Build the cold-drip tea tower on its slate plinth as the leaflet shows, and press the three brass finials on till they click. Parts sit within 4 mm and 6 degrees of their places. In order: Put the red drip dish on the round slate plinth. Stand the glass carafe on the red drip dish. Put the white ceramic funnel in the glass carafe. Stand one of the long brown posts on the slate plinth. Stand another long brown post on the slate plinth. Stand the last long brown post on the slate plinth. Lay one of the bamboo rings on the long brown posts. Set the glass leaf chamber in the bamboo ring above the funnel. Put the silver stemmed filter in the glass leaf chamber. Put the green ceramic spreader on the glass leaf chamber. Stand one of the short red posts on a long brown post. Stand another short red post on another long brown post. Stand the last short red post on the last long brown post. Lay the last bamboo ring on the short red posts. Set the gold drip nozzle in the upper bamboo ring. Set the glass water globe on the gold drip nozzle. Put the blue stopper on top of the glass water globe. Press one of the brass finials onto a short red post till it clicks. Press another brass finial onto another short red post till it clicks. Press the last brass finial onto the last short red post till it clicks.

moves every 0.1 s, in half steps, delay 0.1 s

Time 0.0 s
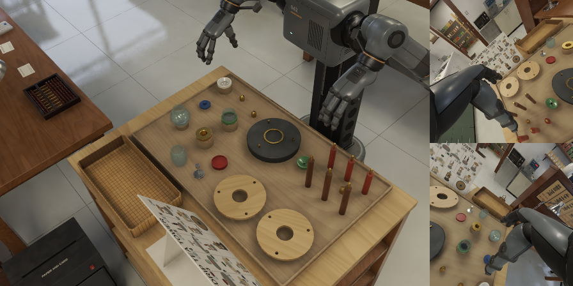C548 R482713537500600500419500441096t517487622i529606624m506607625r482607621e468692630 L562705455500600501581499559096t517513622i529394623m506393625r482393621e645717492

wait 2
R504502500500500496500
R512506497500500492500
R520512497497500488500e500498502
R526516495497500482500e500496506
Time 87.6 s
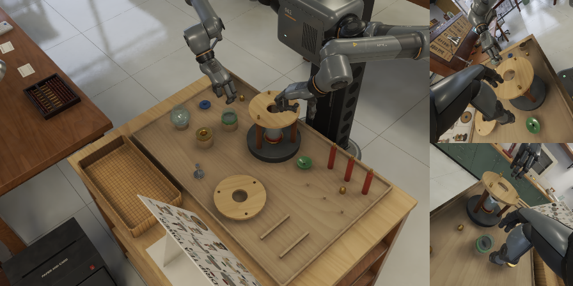C548 R483753527501600499560499420062t517507623i527586625m506586624r487540567e458703635 L541733482499600500588501453076t516500624i528407625m506407625r487459566e642688499

R512548489 L571510427500490498500
R504532498498500500500 L561502435500492498500
R502514500 L546496450500494500500
L529494469
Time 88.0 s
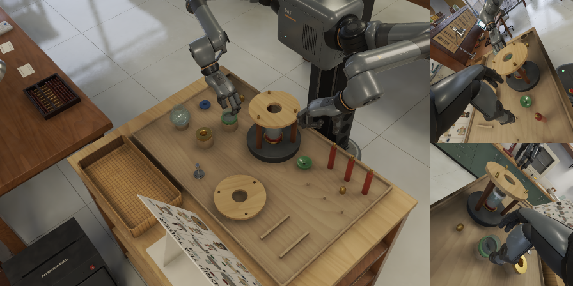C548 R485762525502600498559498420062t517507623i527586625m506586624r487540567e458708632 L556735466499600501592501460076t516500624i528407625m506407625r487459566e647688506

R500498500
hold
hold
hold
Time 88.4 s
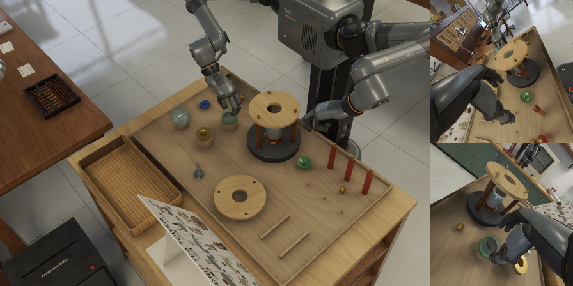C548 R485762525502600498560498420062t517507623i527586625m506586624r487540567e458708632 L558735464500600501592501460076t516500624i528407625m506407625r487459566e647688506

L500500500
R500508500
R498522500
R498532500
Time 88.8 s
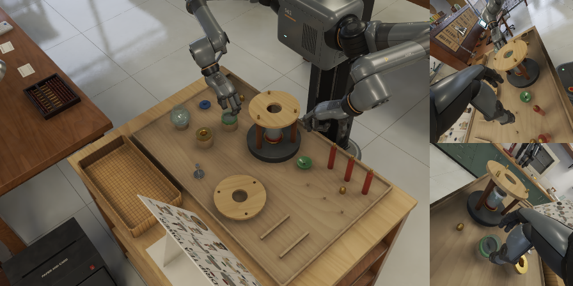C548 R485763525502600498560498420062t517507623i527586625m506586624r487540567e458708632 L558735464500600501592501460076t516500624i528407625m506407625r487459566e647688506

R498532500
R500530502
R500528502
R500520500
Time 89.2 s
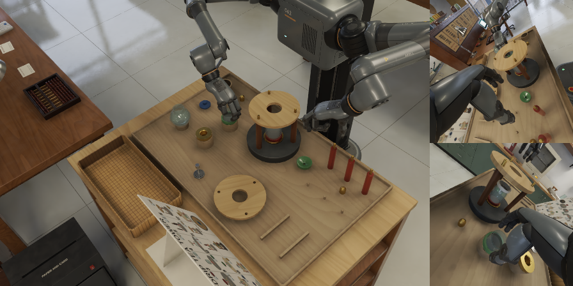C548 R485771525502600498560498420062t517507623i527586625m506586624r487540567e458712632 L558735464500600501592501460076t516500624i528407625m506407625r487459566e647688506

hold
R500502500
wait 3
Rt500505500i500495500m500495500
hold
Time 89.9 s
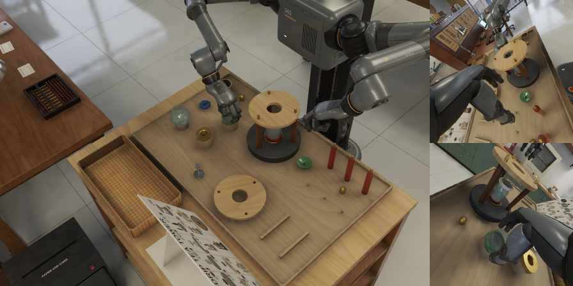C548 R485772525502600498560498420062t517507623i527586625m506586624r487540567e457712631 L558735464500600501592501460076t516500624i528407625m506407625r487459566e647688506

Rt500505500i500495500m500495500
Rt500505500i500495500m500495500
Ri500495500m500495500
Rt500504500i500495500m500495500
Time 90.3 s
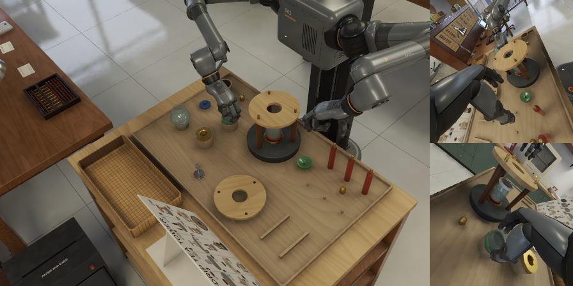C548 R485772525502600498560498420049t517513623i527580625m506580624r487540567e457712631 L558735464500600501592501460076t516500624i528407625m506407625r487459566e647688506

Rt500504500i500495500m500495500
Rt500504500i500495500m500495500
Rt500501500i500499500m500499500
Rt500507499i500497499m500497499r500500498
Rt501515498i500494499m500494498r500500497
Rt501519497i499491499m500492498
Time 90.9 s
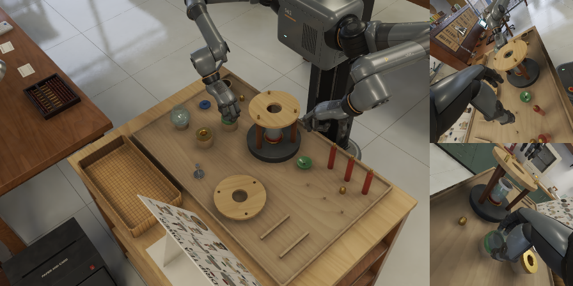C548 R485772525502600498560498420043t517516624i526576625m506576625r487540567e457712631 L558735464500600501592501460076t516500624i528407625m506407625r487459566e647688506

R500490500r500500497e500490502
R500472500t501519497i499490499m500490498r500500497e502482502 Le500500498
R500458500i499490498r500500497e502478500
R502454502r500500497
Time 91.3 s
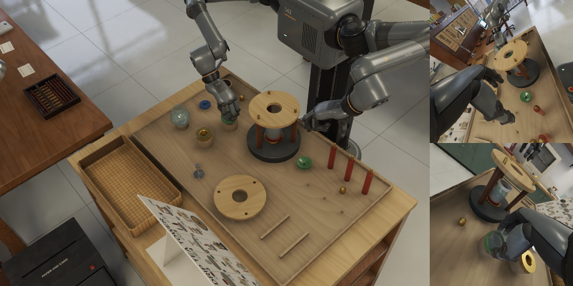C548 R485769525501600498560498420041t517518624i526575625m506575625r487540563e458710631 L558735464500600500592500460076t516500624i528407625m506407625r487459566e647688506

R500450500r500500497
R500448500
R504436496t502519496r500501497
R510420490
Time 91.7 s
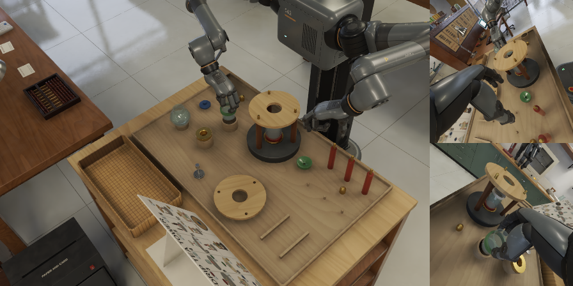C548 R485759525501600498560498420041t516517624i526575625m506575625r487540559e458706632 L558735464500600501592501460076t516500624i528407625m506407625r487459566e647689506

R515406481e507462482
R521404473r500501499e511458469
R529406471e512460463
R539410472e514462463
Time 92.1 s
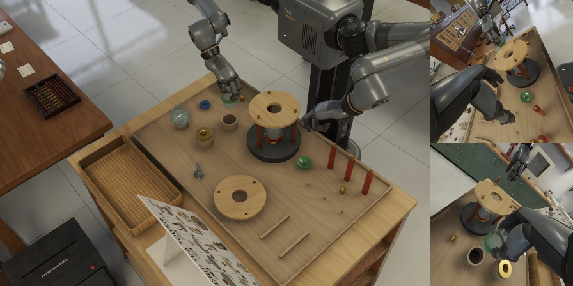C548 R488740521501600498559498420041t516517624i526575625m506575625r487542557e460699628 L558735464500600500592501460076t516500624i528407625m506407625r487459566e647688506

R551420472e516462461
R565436467e520466455
R578458462e522470449
R588484458e523478445
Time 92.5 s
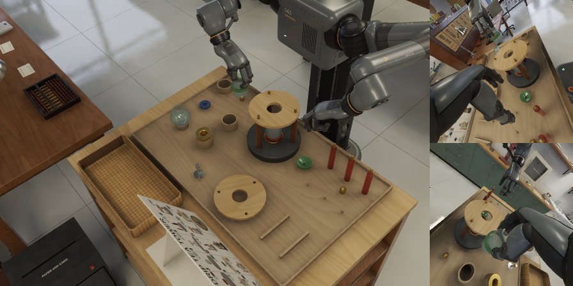C548 R501722513501600499560498420041t516517624i526575625m506575625r487542557e464689616 L558735464500600500592500460076t516500624i528407625m506407625r487459566e647688506

R588504456e525482445
R582520458
R566524465
R543524478
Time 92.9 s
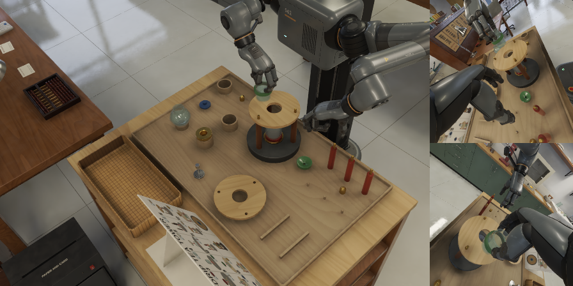C548 R519724504501600499560499420041t516517624i526575625m506575625r487542557e470687605 L558735464500600501592501460076t516500624i528407625m506407625r487459566e648688506

R522516489
R508508496
R502502500
hold
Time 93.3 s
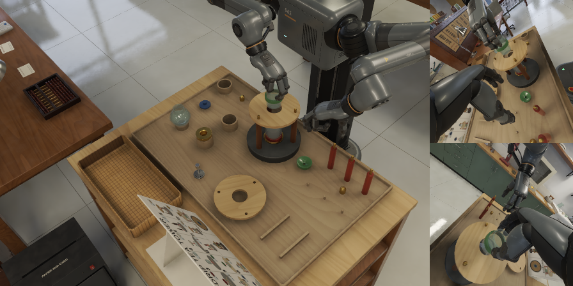C548 R523727502501600499560498420041t516517624i526575625m506575625r487542557e471688602 L558735464500600501592501460076t516500624i528407625m506407625r487459566e648688506

hold
hold
R500502500
R500504498
R502506498t503519496r500501500
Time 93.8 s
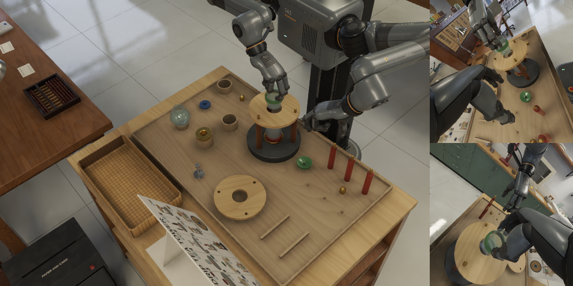C548 R523728502501600498560498420041t516517624i526575625m506575625r487542557e471688602 L558735464500600501592501460076t516500624i528407625m506407625r487459566e647688506

R502508500
R500512502
R500514500
R500508500
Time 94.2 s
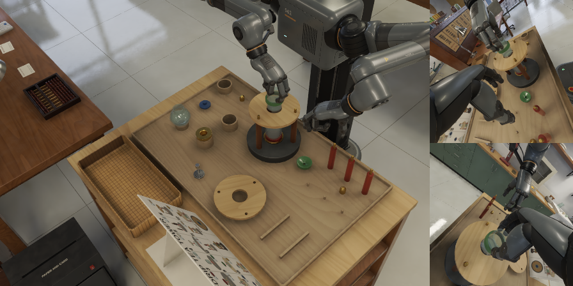C548 R524730502501600498560498420041t517517624i526575625m506575625r486543557e470689602 L558735464500600501592501460076t516500624i528407625m506407625r487459566e647688506

hold
hold
R500510500
R500524500e498502502
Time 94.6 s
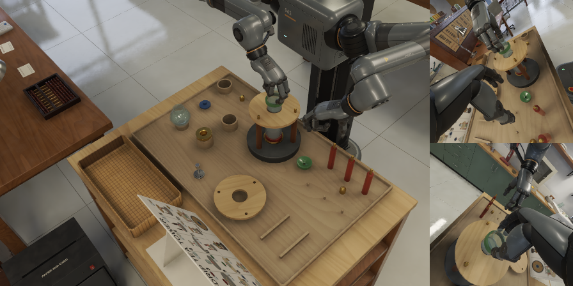C548 R524731501501600498560498420041t517517624i526575625m506575625r486543557e470689602 L558735464500600501592501460076t516500624i528407625m506407625r487459566e647688506

R500528502
R498526502
R500522500
R500516500
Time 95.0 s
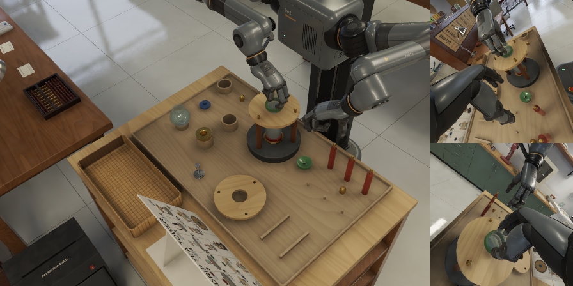C548 R524737502501600498560498420041t517517624i526575625m506575625r486543557e470690602 L558735464500600501592501460076t516500624i528407625m506407625r487459566e647688506

R500508500
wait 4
Rt501510499i500495500m500495499
Rt500500501i500499500m500499500
Rt500499500i500501500m500501500
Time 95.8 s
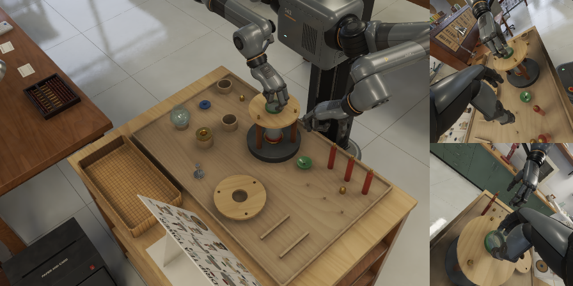C548 R524738501501600498560498420041t518517624i526575625m506575625r486543557e469691602 L558735464500600501592501460076t516500624i528407625m506407625r487459566e647688506

Rt500499500i500502500m500502500
R500502500t500499500i500503500m500503500
Rt500498500i500503500m500503500
Rt500492500i501508500m500508500r500499504
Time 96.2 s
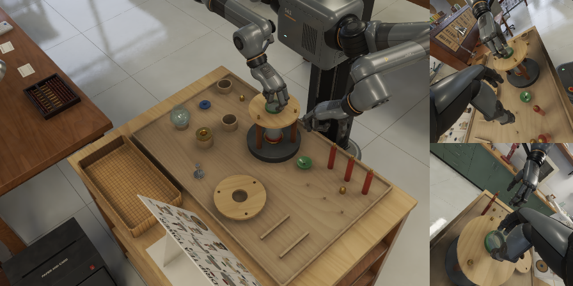C548 R524738501501600499560498420045t517515624i526577625m506577625r486543557e469691602 L558735464500600501592501460076t516500624i528407625m506407625r487459566e647688506

Ri501509500m500509500r500499505
Rr500499505
Rr500499505
Rr500499504
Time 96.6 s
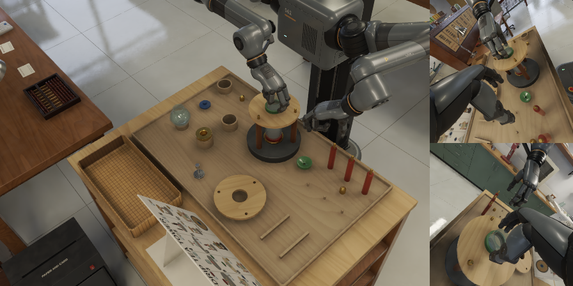C548 R524738501501600498560498420062t517507624i527586625m506586625r487542562e469691602 L558735464500600501592501460076t516500624i528407625m506407625r487459566e647688506

Rr500499504
R500488500
R500468502
R498460500
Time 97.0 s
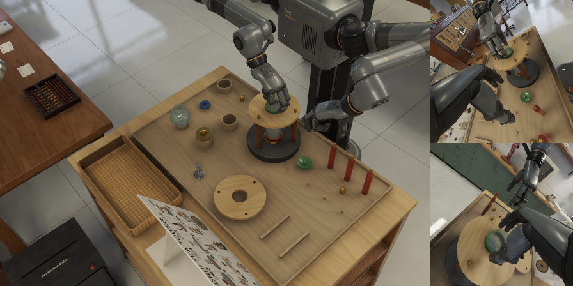C548 R524736501502600498560498420063t517507624i527587625m506587625r487541566e470690602 L558735464500600501592501460076t516500624i528407625m506407625r487459566e647688506

R492470494
R475480481
R450488464e507506484
R430500455500502500500e507512478
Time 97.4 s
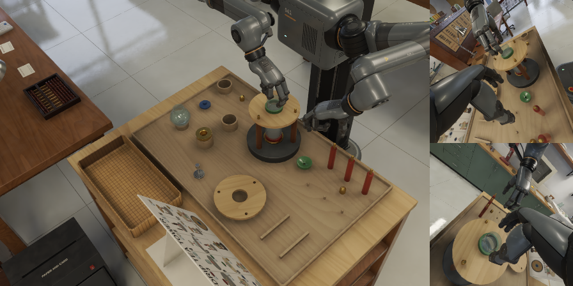C548 R520730499501600498560498420063t517507624i527587625m506587625r487541566e471690600 L558735464500600500592501460076t516500624i528407625m506407625r487459566e648688506

R420518452498506502500e505520478
R416538454498514504500e503522482
R418554460496524508500
R420562466494528510500
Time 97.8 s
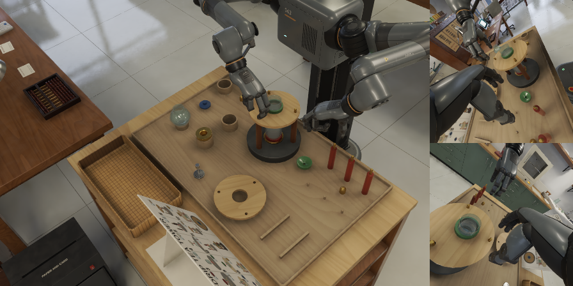C548 R502736488500600498553498415063t517507624i527587625m506587625r487541566e471695596 L558735464500600500592501460076t516500624i528407625m506407625r487459566e648688506

R423562470494530510500
R421562470496532510500
R418562468496532510500e507512484
R418562466497530512500
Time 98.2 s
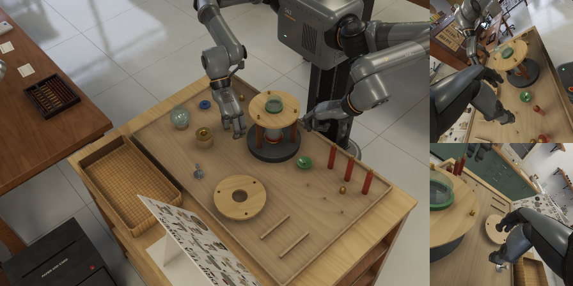C548 R487747482493600496536499407063t517507624i527587625m506587625r487541566e471698595 L558735464500600500592501460076t516500624i528407625m506407625r487459566e648688506

R418556466499530512500
R418556468498526510500
R420550468498516506500
R433544473498508504500
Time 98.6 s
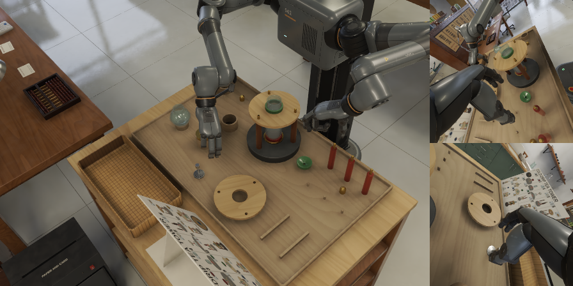C548 R467762474484599498514501401063t517507624i527587625m506587625r487541566e476706587 L558735464500600500592501460076t516500624i528407625m506407625r487459566e648688506

R453534480
R475520487
R490508494
hold
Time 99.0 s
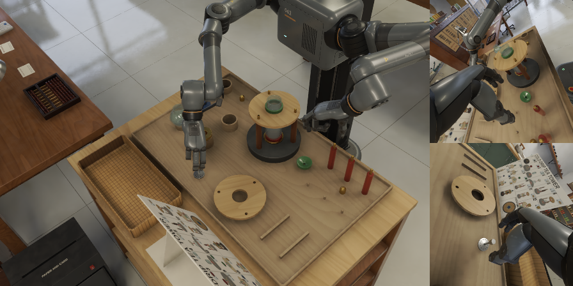C548 R458768470483599498512500401063t517507624i527587625m506587625r487541566e479711582 L558735464500600500592500460076t516500624i528407625m506407625r487459566e647688506

hold
hold
R500514500500502500500t500505500i500495500m500494500
R500530500t500510500i499490500m500489500e504506494
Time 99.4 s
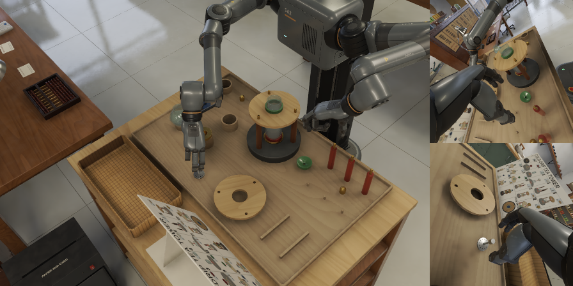C548 R458768470483598498512500401063t517507624i527587625m506587625r487541566e480712582 L558735464500600501592501460076t516500624i528407625m506407625r487459566e648688506

R500536500t500511500i499489500m500488500e504512498
R498530500t500510500i499488500m500488500e502514498
R500520500t500509500i499495500m500494500
Rt500503500i499494500m500495500
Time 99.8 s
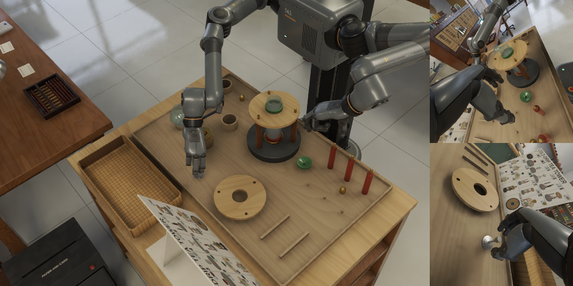C548 R458776470483598498511500401035t517520624i526573625m506572625r487541566e480714581 L558735464500600501592501460076t516500624i528407625m506407625r487459566e647689506

Rt500503500
Rt500502499m500497499
Rt500509498i500495499m500496498r500500498
Rt499502500i500500499m500501500r500500501
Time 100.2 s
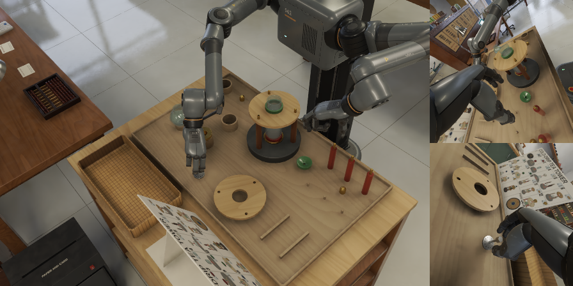C548 R458776470483598498511500401029t517523624i526569625m506569624r487541566e481714581 L558735464500600501592501460076t516500624i528407625m506407625r487459566e647689506

Ri500497500m500498501r500500501
Rt500502501i500497501m500497501
Rt500504500m500495500
Rt500505500i499494500m500494500
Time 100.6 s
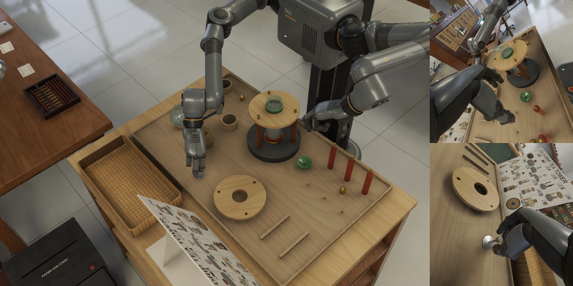C548 R458776470483598498511500401021t517527624i525565625m506565625r487541567e481714581 L558735464500600501592501460076t516500624i528407625m506407625r487459566e647689506

Rt500505500i499493500m500495500
Rt500504500i499493499m500495500
Rt500505500i499493500m500494500
Rt500505500i499493500m500495500
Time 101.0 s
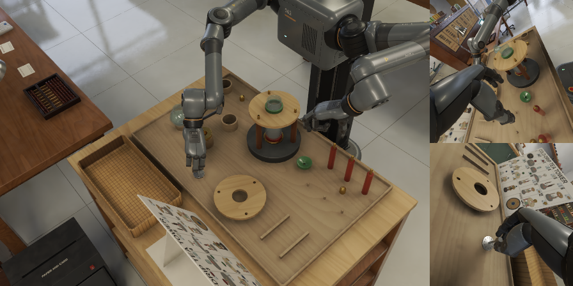C548 R458776470483598498511500401010t517532624i525558625m506560625r487541567e481714581 L558735464500600501592501460076t516500624i528407625m506407625r487459566e647689506

Rt500500499i500499500m500494500
Rt500502500i500498499m500499500
Rt501507498i500495498m500498498r500500499
Rt501513497i499493498m500497498r500500497
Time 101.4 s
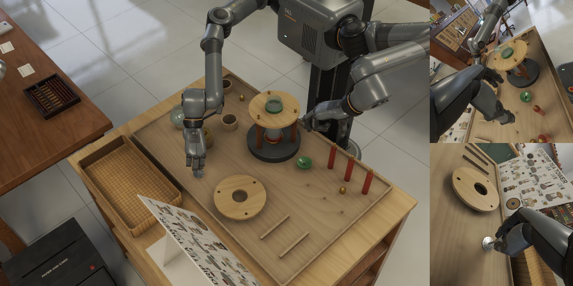C548 R458776470483598498511500401007t516532624i524556625m506556625r487541567e481714581 L558735464500600501592501460076t516500624i528407625m506407625r487459566e647689506

Rm500496498
Rr500500497
Rt502510497r500500497
Rr500500497
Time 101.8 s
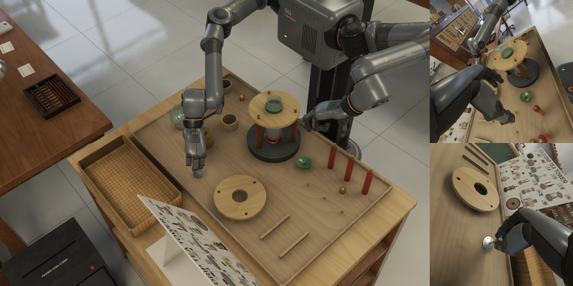C548 R458776470483598498511500401005t516534624i524556625m506556625r487541564e481714581 L558735464500600501592501460076t516500624i528407625m506407625r487459566e647689506

Rr500500497
hold
R500494502i499493498r500500497e500494500 L500494500e500492500
R500486502e500486500 L500486500e500484500
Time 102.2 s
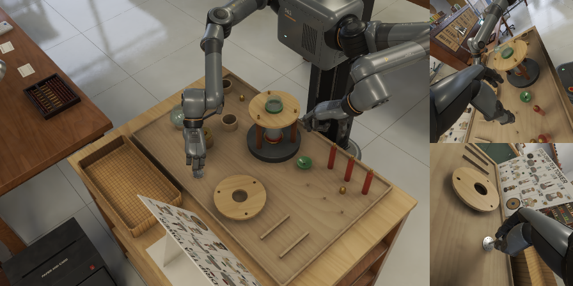C548 R458775470483598498511500401005t516534624i524556625m506556625r487541560e481714581 L558735464500600501592501460076t516500624i528407625m506407625r487459566e647689506

R500474500e500476500 L500476500e500474500
R500466500t502511497i499493497m500495498r500501498e502466500 L500466502e500466500
R500456500e500458500 L500456502e500460500
R500448500r500501499e500454500 L500450502e500458500
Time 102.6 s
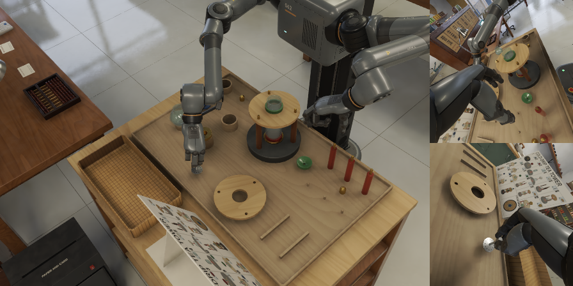C548 R458769470483598498511500401005t516534624i524555625m506556625r487541557e480709581 L558728464500600501592501460076t516500624i528407625m506407625r487459566e647683506

R500448502t502512496i499492497r500501499e498454500 L500448500e500458500
R500454502e500456500 L500454500e500458500
R500458500e500458500 L500458500e500458500
R500460500e500460500 L500460500e500458500
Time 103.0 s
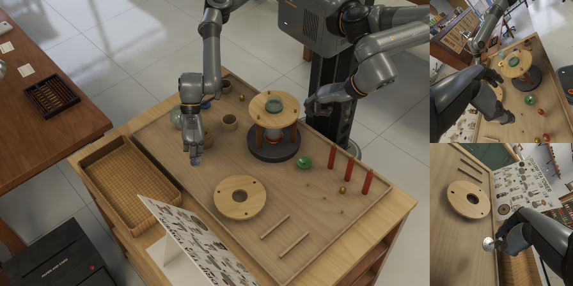C548 R458759470483598498511500401005t517534623i524555625m506556625r486542556e480699581 L558718464500600501592501460076t516500624i528407625m506407625r487459566e647674506

R500458500e500458500 L500458500e500458500
R500456502e500458500 L500456500e500458500
R500458502m500495497e500458500 L500458502e500458500
R500460500e500460500 L500460502e500458500
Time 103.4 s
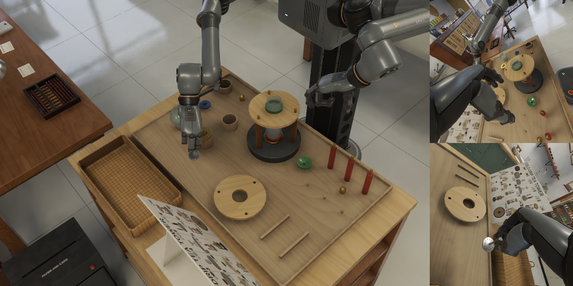C548 R458749470483598498511500401005t517534623i524555625m506556625r486542556e480690581 L558709464500600501592501460076t516500624i528407625m506407625r487459566e647665506

R500458500e502458500 L500458500e500458500
R500460500e500458500 L500458500e500458500
R500458500e500458500 L500458500e500458500
R500458500e500458500 L500458500e500458500
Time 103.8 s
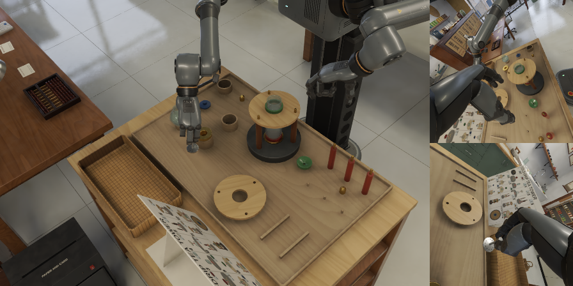C548 R458739470483598498511500401005t517534623i524555625m506556624r486542556e480679581 L558698464500600501592501460076t516500624i528407625m506407625r487459566e647654506

R500458502e500458500 L500458500e500458500
R500456502e500458500 L500456502e500458500
R500458500e500458500 L500460502e500458500
R500458500e500458500 L500458500e500458500
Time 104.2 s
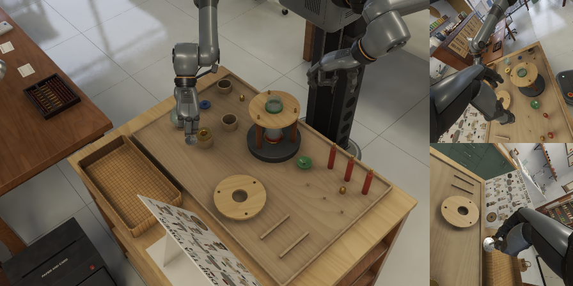C548 R458731470483598498511500401005t517534623i524555625m506556624r486542556e480672582 L558690464500600501592501460076t516500624i528407625m506407625r487459566e647647506

R500458500e500458500 L500458500e500458500
R500458500e500458500 L500460500e500458500
R500462500e500460500 L500462502e500458500
R500468502e502464500 L500468502e500458500
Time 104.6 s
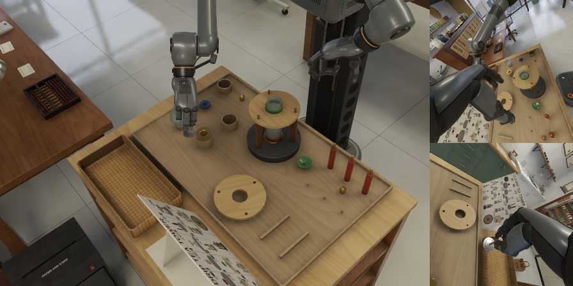C548 R458721470483598498511500401005t517534623i524555625m506556624r486542556e480661581 L558681464500600501592501460076t516500624i528407625m506407625r487459566e647635506

R500478502e500472500 L500476500e500466500
R500488500 L500488500
hold
hold
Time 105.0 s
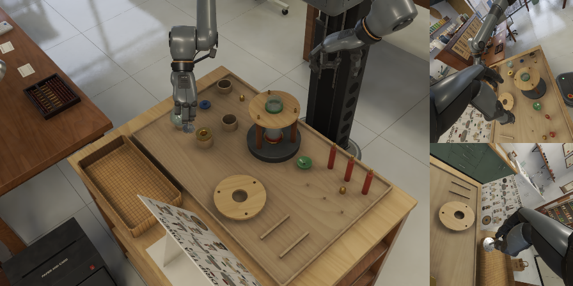C548 R458718470483598498511500401005t517534623i524555625m506556624r486542556e480657581 L558678464500600500592501460076t516500624i528407625m506407625r487459566e647631506

hold
hold
hold
L488494503500504500500t500496500i500504500m500505500
L470492505500510500500
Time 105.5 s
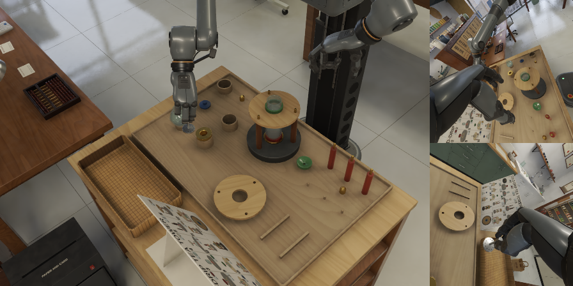C548 R458718470483598498511500401005t517534623i524555625m506556624r486542556e480657581 L558677464500600501592501460076t516500624i528407625m506407625r487459566e647631505

L444496507500520500500i500504500m500505500
L420504508500528500500t500496500i500503500
L408520504500532500500t501492500i500503500m500504499r500500499
L408538500500534500500t500499500i500501500m500501500r500500501
